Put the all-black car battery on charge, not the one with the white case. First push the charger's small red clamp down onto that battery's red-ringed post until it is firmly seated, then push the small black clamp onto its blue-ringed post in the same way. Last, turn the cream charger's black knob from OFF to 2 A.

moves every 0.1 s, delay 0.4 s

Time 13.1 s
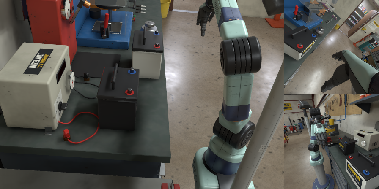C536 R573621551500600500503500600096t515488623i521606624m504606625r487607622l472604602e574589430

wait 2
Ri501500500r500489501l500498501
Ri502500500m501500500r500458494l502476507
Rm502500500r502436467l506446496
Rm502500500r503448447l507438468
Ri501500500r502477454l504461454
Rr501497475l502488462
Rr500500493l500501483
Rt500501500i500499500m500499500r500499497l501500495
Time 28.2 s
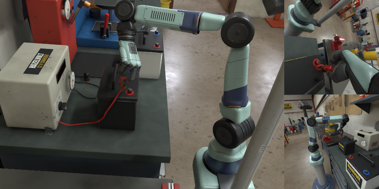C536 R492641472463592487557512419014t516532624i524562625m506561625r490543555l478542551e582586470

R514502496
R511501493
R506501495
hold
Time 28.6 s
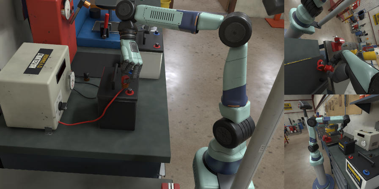C536 R494643477465593485557508419014t516532624i524562625m506561625r490543555l478542551e582587473

R501500499
hold
hold
R500502500
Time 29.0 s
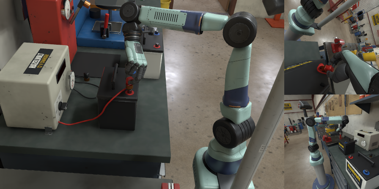C536 R498643476466593484557507418014t516532624i524562625m506561625r490543555l478542551e585586470

R500504499499500499500
R501507499
R500508500
R500508500500500500500
R500507500
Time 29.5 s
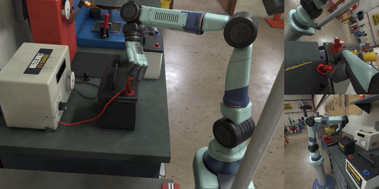C536 R498644475466593484557507418014t516532624i524562625m506561625r490543555l478542551e585586470

R500505500
Rt501523492m499487495
hold
hold
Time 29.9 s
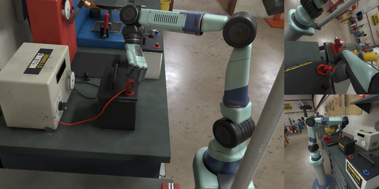C536 R498646475466593483557506418014t516532624i524562625m506561625r490543555l478542551e585586470

hold
R500503500
R501507500
R501512500
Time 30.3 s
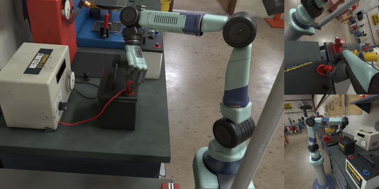C536 R498647475466593484557506418014t515532624i524562625m506561626r490543555l478542551e585586470

R501515500
R500518500
R499522500t504524490m500488494
R499523500
R499521500
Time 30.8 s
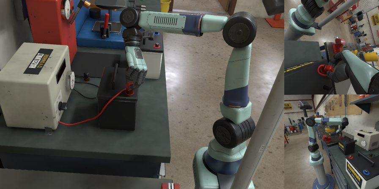C536 R498649475466593483558507418014t515532624i524562625m506561626r490543555l478542551e585586470

R499520501
hold
R498517502
hold
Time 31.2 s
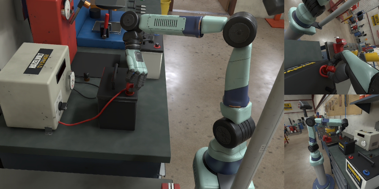C536 R499652475466592483558507418014t512530624i523560624m506559624r490543555l478542551e585586471

hold
R498511502
R498506502
R498500502
R498496501
R498496501
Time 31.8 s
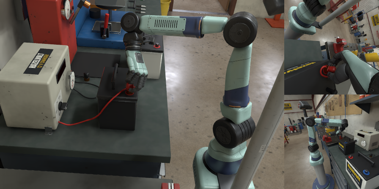C536 R499652475465592483558507419014t512529624i524559624m505558621r490543555l478542551e585586470

hold
Rt504525491m499488495
hold
hold
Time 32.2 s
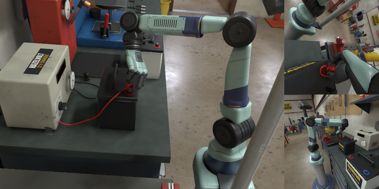C536 R499652475466593483558506419015t513531624i524561625m506560624r490543555l478542551e585586471

R499497500
R499496500
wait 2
Rt502518494i498491497m500490496
R499497500t501506499i499497499m500496499
R499498500t500499500i500501500m500501500
Rt500497500i500503500m500503500
Rt500495500i500505500m500505500
Rt501490500i499510500m500510500r500498504l500498504
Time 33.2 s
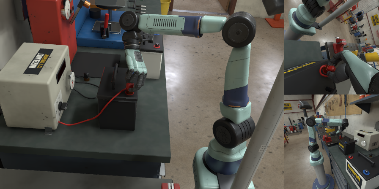C536 R499651475467593483558506419015t513531624i524561625m505560624r490543555l478542551e584586471

Rt501493500i499510500r500499503l500499503
Rt501496500i499505500r500498507l501498506
Rr500499503l501499503
Rm501500500r500497504l500500502
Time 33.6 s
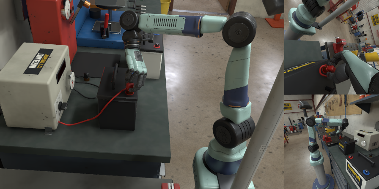C536 R498651475466593483558506418021t513528624i525565625m506564625r490543555l478542551e584586471

Ri500499500r500499503l500500502
Rr500500504
R500501500
Rl500500502
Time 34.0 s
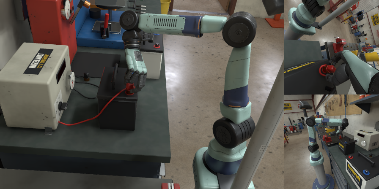C536 R498651475466593484557507418036t515521624i524573625m506572625r490541562l479539556e584586471

hold
R501494501l501500501
R502485502
R504470505500501500500
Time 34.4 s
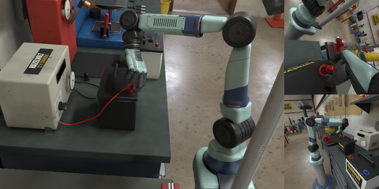C536 R498651475466593484557507418036t515521624i523572625m507572625r490540565l478539558e584586471

R502460510500503501500
R494460522499508501500
R483465536499514502500
R473475549498519502500
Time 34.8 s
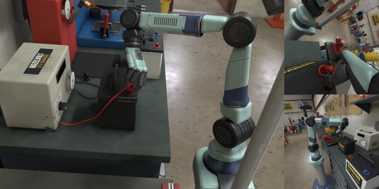C536 R499649475466593484557506418036t515521624i523572625m507572625r490540566l479539559e585586471

R467480555498522503500
R464484558498523503500
R463486558499524504500e476515529
R462489558499524504500e475516528
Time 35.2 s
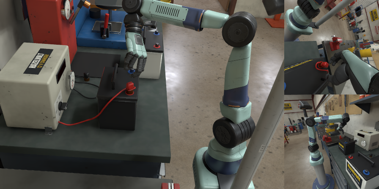C536 R496636483464592486549507413036t515521624i523572625m507572625r490540566l479539559e585586472

R462494558499524504500
R462503558499524504500
R463512557499524503500
R465524553499522503500
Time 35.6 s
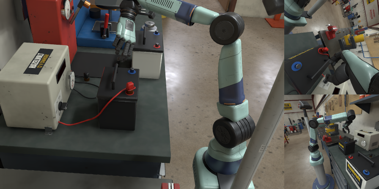C536 R485631501458591494526506404036t515521624i523572625m507572625r490540566l479539559e578590482

R467535550499521503500
R471545544499518503500
R474552540499517503500
R476557537499515503500
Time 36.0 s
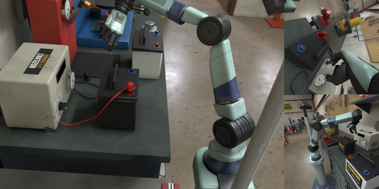C536 R472632520455589504500505400036t515521624i523572625m507572625r490540566l479539559e570596491

R477559535499515503500
R478560534500514503500
R478559534500514502500
R479556532500513502500e484521516
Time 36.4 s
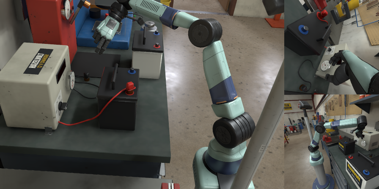C536 R463646535455588512479503402036t515521624i523572625m507572625r490540566l479539559e565603498

R481551529499512502500
R485540522500510502500
R490529516500507501500
R494516509
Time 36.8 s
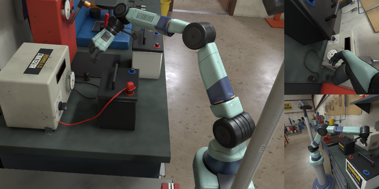C536 R455664546455587519464501407036t515521624i523572625m507572625r490540566l479539559e561609504

hold
hold
hold
hold
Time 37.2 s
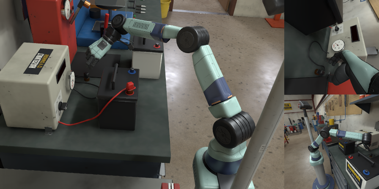C536 R451677553456587523454500411036t515521624i523572625m507572625r490540566l479539559e557615509

R498503501
R495508502
R490517504
R486524506
R486526506
R487525506
